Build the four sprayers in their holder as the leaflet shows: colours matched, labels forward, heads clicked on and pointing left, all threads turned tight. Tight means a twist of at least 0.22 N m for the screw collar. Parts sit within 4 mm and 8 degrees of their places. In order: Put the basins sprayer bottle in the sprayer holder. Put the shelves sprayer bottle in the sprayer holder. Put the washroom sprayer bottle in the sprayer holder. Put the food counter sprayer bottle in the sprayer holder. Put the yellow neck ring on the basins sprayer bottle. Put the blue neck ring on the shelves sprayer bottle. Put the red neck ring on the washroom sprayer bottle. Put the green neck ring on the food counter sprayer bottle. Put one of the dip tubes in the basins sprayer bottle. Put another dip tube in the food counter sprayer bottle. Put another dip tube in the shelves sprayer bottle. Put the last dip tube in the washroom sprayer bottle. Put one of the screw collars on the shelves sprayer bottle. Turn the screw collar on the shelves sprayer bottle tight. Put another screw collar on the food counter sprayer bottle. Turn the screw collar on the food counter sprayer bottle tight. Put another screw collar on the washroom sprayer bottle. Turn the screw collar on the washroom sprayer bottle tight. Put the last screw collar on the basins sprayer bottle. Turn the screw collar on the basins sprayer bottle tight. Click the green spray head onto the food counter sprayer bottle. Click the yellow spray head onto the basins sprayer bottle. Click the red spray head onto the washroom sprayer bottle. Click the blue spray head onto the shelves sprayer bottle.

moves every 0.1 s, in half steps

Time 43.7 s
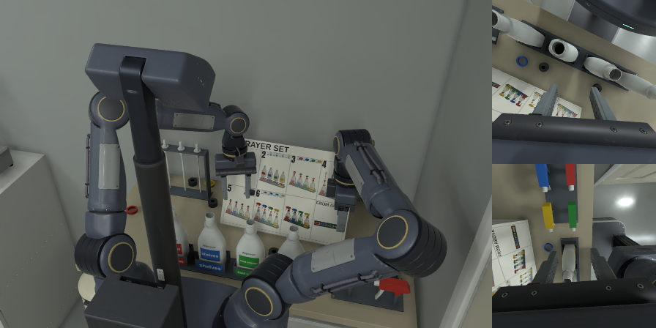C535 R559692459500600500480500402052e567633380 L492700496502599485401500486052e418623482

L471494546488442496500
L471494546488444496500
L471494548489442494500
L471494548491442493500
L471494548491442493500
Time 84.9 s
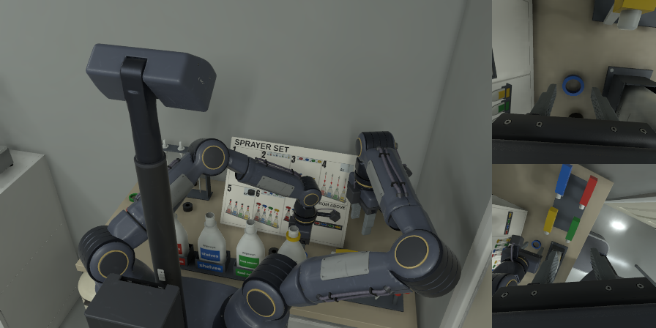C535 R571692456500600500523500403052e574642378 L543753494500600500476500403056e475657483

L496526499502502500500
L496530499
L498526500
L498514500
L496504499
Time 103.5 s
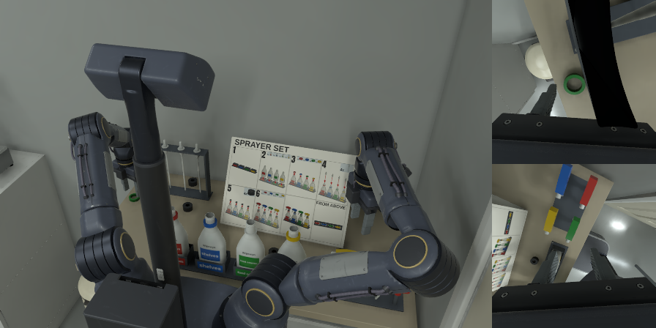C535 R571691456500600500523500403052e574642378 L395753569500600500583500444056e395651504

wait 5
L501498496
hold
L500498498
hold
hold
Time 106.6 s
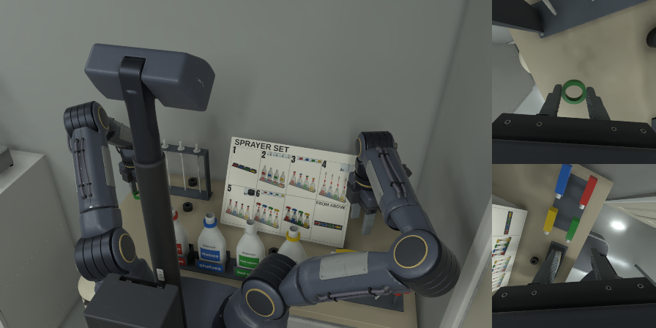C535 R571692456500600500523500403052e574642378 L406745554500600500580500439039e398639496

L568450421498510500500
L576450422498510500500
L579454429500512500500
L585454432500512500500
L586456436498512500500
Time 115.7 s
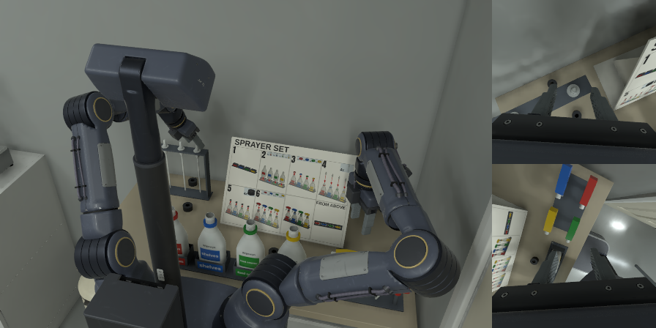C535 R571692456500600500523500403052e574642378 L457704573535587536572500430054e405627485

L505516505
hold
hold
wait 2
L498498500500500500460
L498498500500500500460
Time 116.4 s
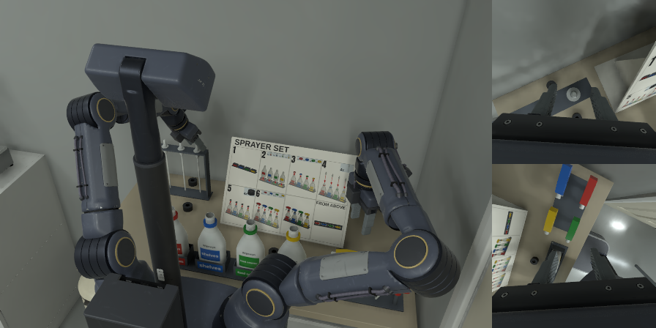C535 R571692456500600500523500403052e574642378 L458706574535587536572500430054e406628487

L498500498500500500460
hold
L498498498500500500460
L498498498500500500464
hold
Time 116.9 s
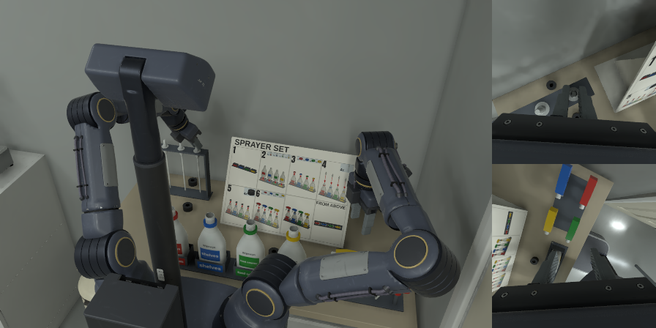C535 R571692456500600500523500403052e574642378 L458707574535587536572500430012e406628487

hold
hold
hold
L498490498
L498474500
L498450500
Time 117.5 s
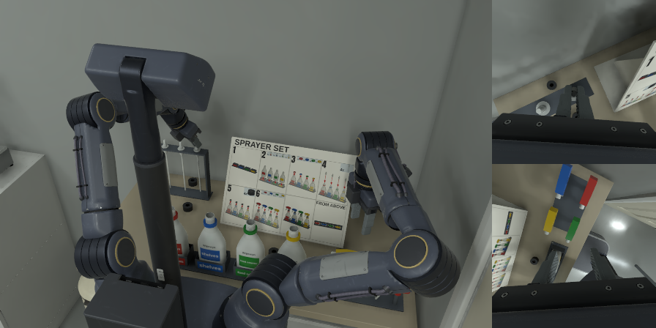C535 R571692456500600500523500403052e574642378 L458704574535587536572500430008e406627486

L500428498
L500414498
L498406498
L498404498
L498402500
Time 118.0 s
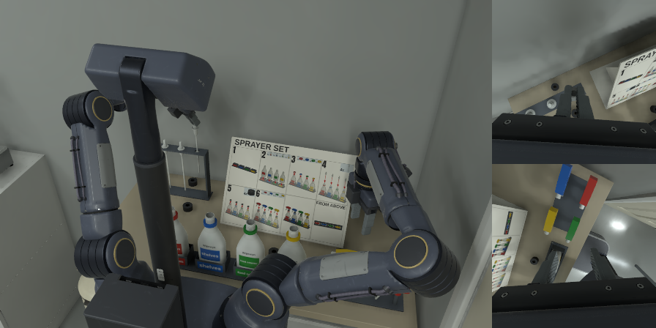C535 R571692456500600500523500403052e574642378 L458681574535587536572500430008e406624481

L498406500
L500408498
L501418494
L503432490500502500500
L516450476500506500500
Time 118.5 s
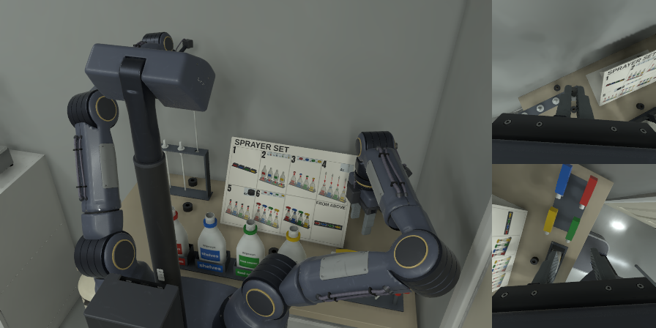C535 R571692456500600500523500403052e574642378 L458658573535587536571500430008e410623481

L533464454500512500500
L546476432500516500500
L559484414500520498500
L567488405500522498500
L569490399498524500500
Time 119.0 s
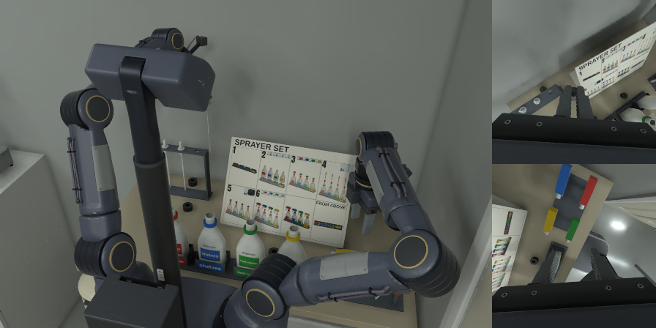C535 R571692456500600500523500403052e574642378 L473652555540586530559500420008e409618472

L569492399498524500500
L567492401500524500500
L567492401500524500500
L567494401500524500500
L567496403500524500500
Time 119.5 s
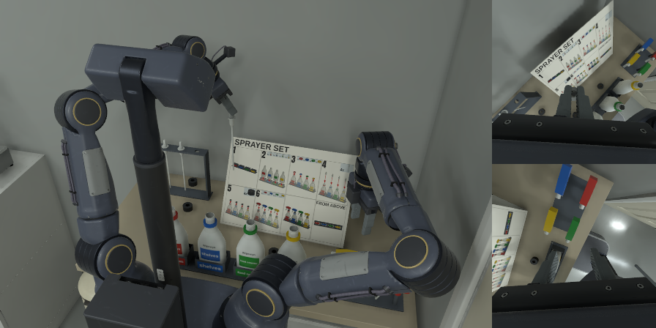C535 R571692456500600500523500403052e574642378 L493650528546587520540500408008e409614464

L567494403498524500500
L569496399498524500500
L568498399500524500500
L568496399500524498500
L567496401500524498500
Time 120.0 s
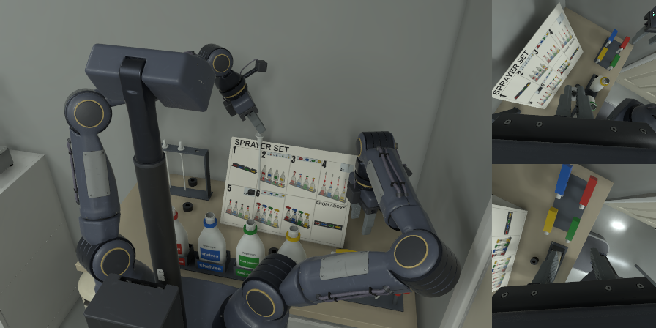C535 R571692456500600500523500403052e574642378 L512649501549587509518500402008e414613462

L562498406500524500500
L557500413500522500500
L550502422498518498500
L542504431498516498500
L534506444500514500500
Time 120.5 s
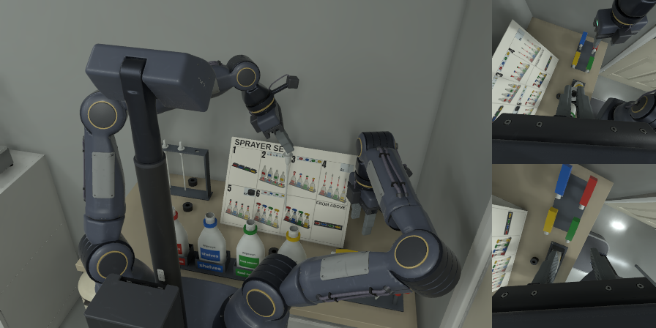C535 R571692456500600500523500403052e574642378 L528650479550587499499500400008e424613462

L529514454500512500500
L519518468
L509518481500504498500
L499512492
L496504497
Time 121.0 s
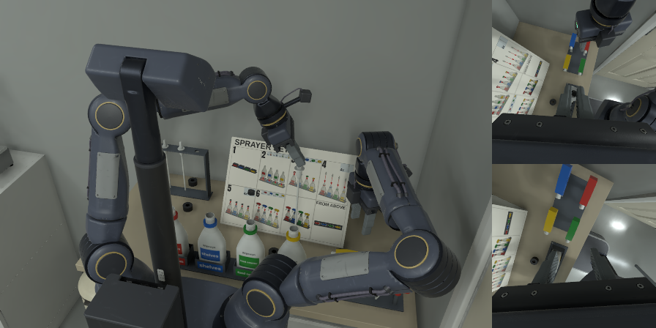C535 R571692456500600500523500403052e574642378 L534654471550586496492500400008e427614462

hold
hold
L496508501
L496518501
L496526501
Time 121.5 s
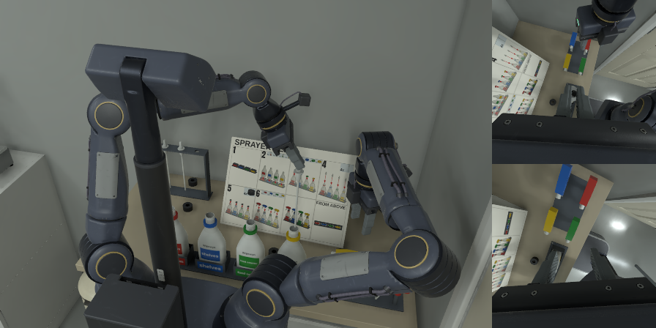C535 R571692456500600500523500403052e574642378 L534657472550586496492500400008e427614462

L496534499
L496546497
L496562497
L496576499
L496586499
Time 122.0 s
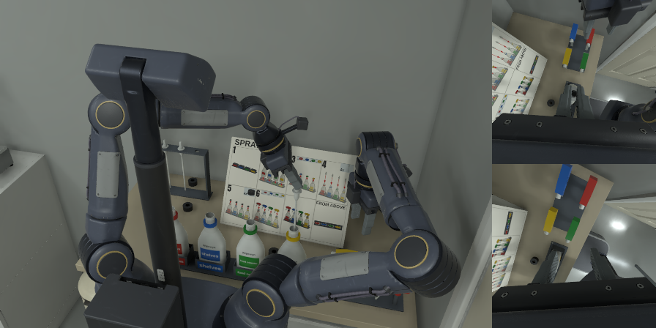C535 R571692456500600500523500403052e574642378 L533675472550586496492500400008e427614463

L498584498
L496582497
L496576499
L496568499
L496556497
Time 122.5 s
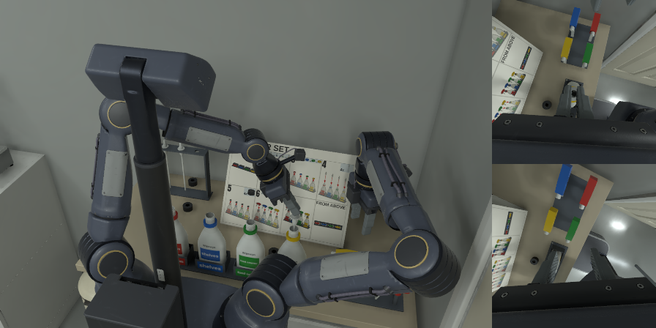C535 R571692456500600500523500403052e574642378 L533696472550586496492500400008e431616467

L496546497
L496536497
L498526498
L496520497
L496512499
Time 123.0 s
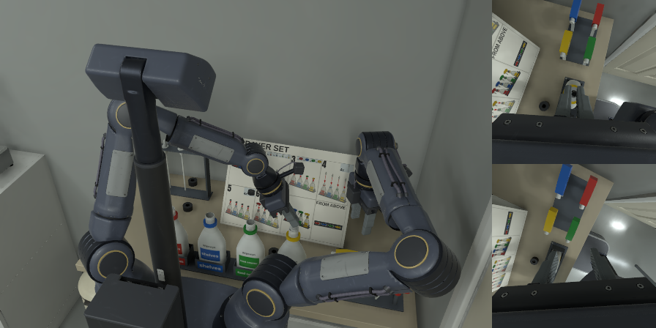C535 R571692456500600500523500403052e574642378 L533704472550586496492500400008e434618469

L498506500
hold
hold
L498498498500500500523
hold
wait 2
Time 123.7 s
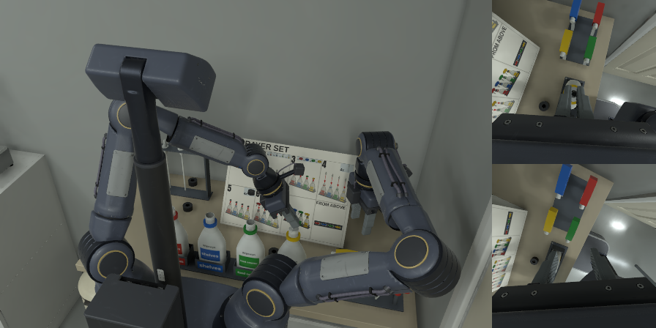C535 R571692456500600500523500403052e574642378 L534705472550587496492500400008e435618469

hold
hold
L496496499
L496482499
L496464499
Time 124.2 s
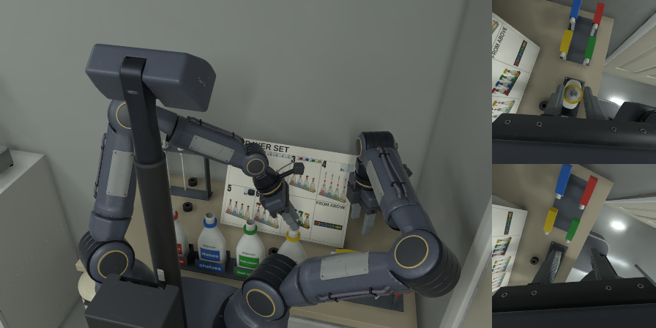C535 R571692456500600500523500403052e574642378 L533703472550587496492500400031e434618469

L489456506500498500500
L479456517500494500500
L462466541500488500500
L442478562500480500500
L426488578500476500500
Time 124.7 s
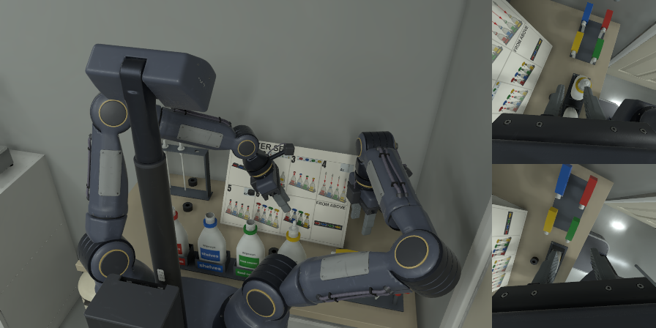C535 R571692456500600500523500403052e574642378 L526694481550586501502500400031e424615466

L414492588500474500500
L412496592500472500500
L412498592500472500500
L414498590500472502500
L414498592500472502500
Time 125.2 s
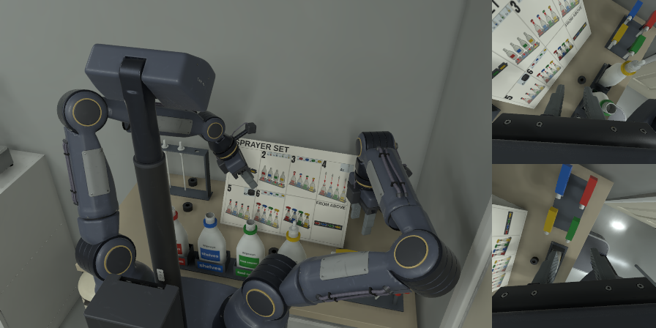C535 R571692456500600500523500403052e574642378 L502693506548587513527499404031e409614464

L414498592502472500500
L411498594502472500500
L412500592502472500500
L412502592500472500500
L412502592500472500500
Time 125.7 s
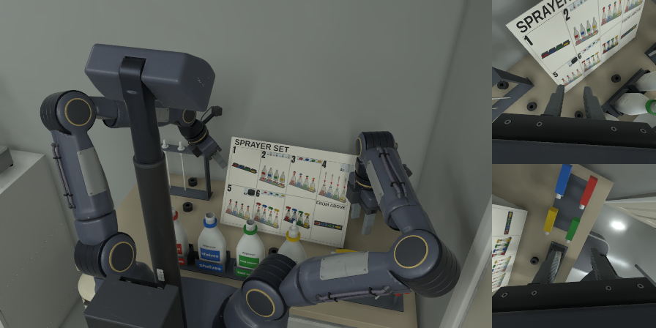C535 R571692456500600500523500403052e574642378 L479693531543587526552500414031e402615464

L412502592500472500500
L412502592502472500500
L412504592502472500500
L414504590500472500500
L416506591500472500500
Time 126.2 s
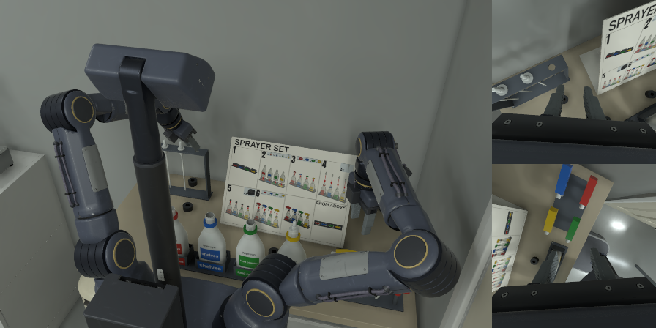C535 R571692456500600500523500403052e574642378 L455694557535587536572499431031e400618470

L425510584502474500500
L441516570502480500500
L464520551500486500500
L485520532
L494512513502498500500
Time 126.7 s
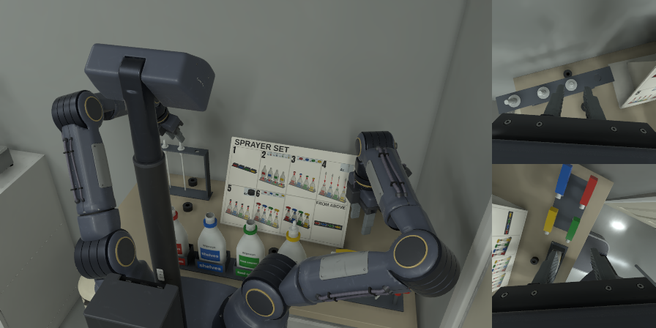C535 R571691456500600500523500403052e574642378 L441699574529587540582499443031e401623480

L498502502
hold
hold
L503514505
L506526511
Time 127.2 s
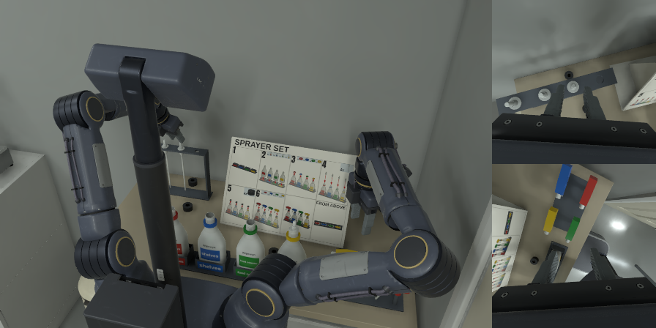C535 R571691456500600500523500403052e574642378 L442700575529586541582500443031e402624481

L508532515500498502500
L506526513
L505516507
hold
hold
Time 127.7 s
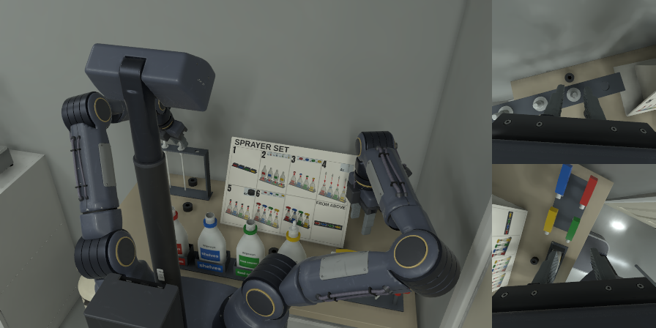C535 R571691456500600500523500403052e574642378 L443706578527587541583500444031e404627485

hold
L498498498500500500469
hold
hold
hold
hold
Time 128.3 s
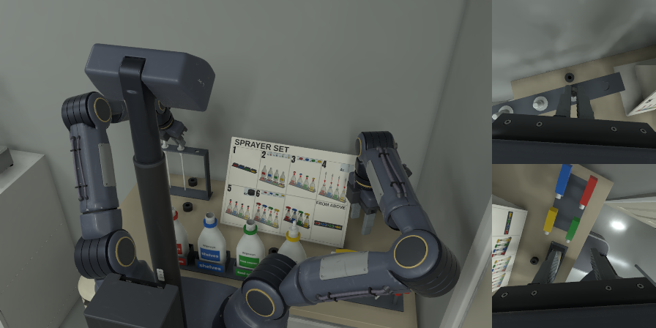C535 R571692456500600500523500403052e574642378 L443706578527587541583500444008e404627485

hold
L498490498
L498474498
L500450498
L500426498
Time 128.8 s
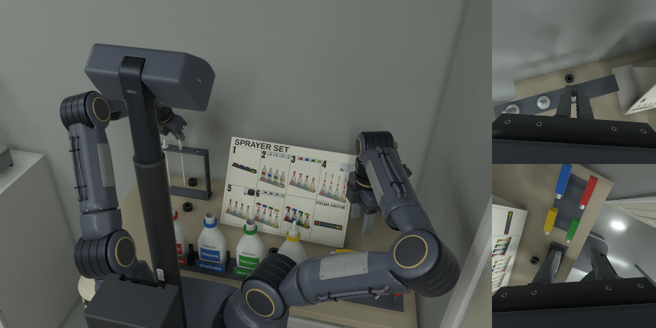C535 R571691456500600500523500403052e574642378 L443699578527587541583500444008e404625483

L498410498
L498404500
L498404500
L498404498
L500402498
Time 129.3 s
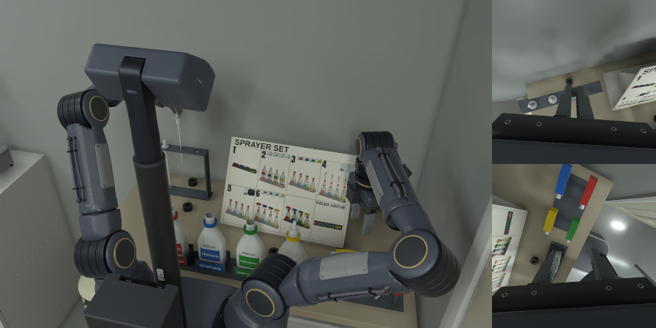C535 R571692456500600500523500403052e574642378 L443673578527587541583500444008e404622479

L498404498
L501416496500502500500
L504434488
L514452472500506500500
L530466448502514500500
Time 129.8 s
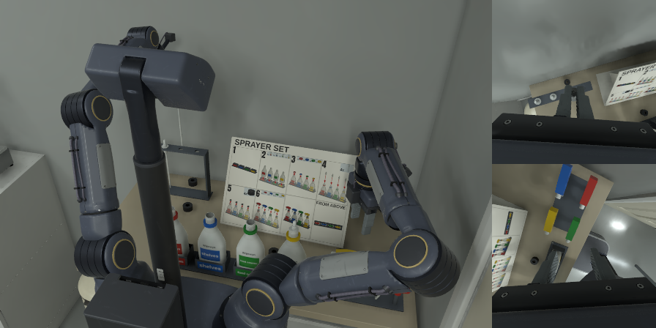C535 R571692456500600500523500403052e574642378 L446654574529587540581501441008e407621478

L544478424502520500500
L554484405500524498500
L562488396498526498500
L562492396498526500500
L562492396498526500500
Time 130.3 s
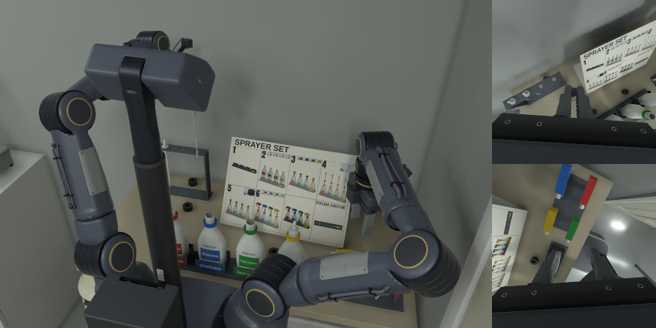C535 R571692456500600500523500403052e574642378 L462651548538587533565501424008e402615463

L560492394498526500500
L560492394500526500500
L562494392500528500500
L560496394498528500500
L560496392498528500500
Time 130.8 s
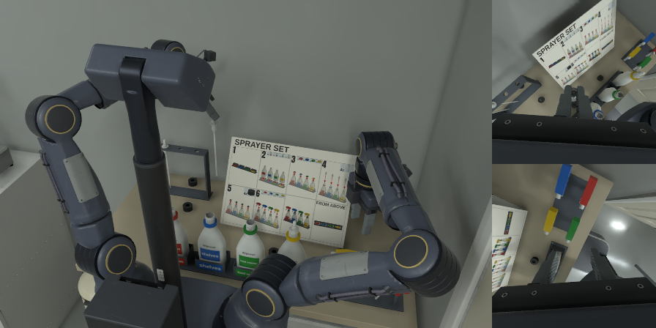C535 R571692456500600500523500403052e574642378 L480650519545587522544500410008e398612453

L560496394500526500500
L560498394500526500500
L555498399500526500500
L552498405500524500500
L546500418498520498500
